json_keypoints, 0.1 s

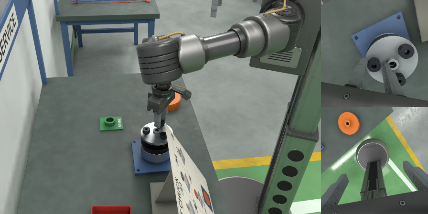R 300 -101 410, 0 0 -100, 0 -100 0, 110. L 390 313 143, 0 0 -100, 22 98 0, 33. Base. Camera 130 1256 957, 21 -76 -61, -96 -29 3
{"right": {"points": [299.8, -100.8, 530.3, 299.8, -35.8, 410.3, 299.8, -165.8, 410.3]}, "left": {"points": [389.5, 313.5, 263.3, 395.7, 339.1, 143.3, 384.0, 287.5, 143.4]}, "base": [0.0, 0.0, 0.000]}

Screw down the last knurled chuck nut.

{"right": {"points": [299.9, -100.9, 530.2, 299.8, -35.8, 410.3, 299.8, -165.8, 410.2]}, "left": {"points": [389.7, 313.6, 263.2, 396.6, 330.6, 143.1, 383.3, 296.1, 143.2]}}
